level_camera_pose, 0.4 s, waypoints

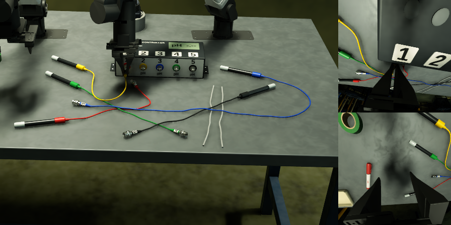R -372 664 1305, -2 100 3, 100 1 8, 75. L -91 739 1341, 2 96 -28, 100 -1 1, 7. Camera 1629, 2 54 84, 100 -4 0
R407666576498600503600501508075 L477685585502596472600499501007

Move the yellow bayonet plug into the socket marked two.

L477684580501595470600500502003
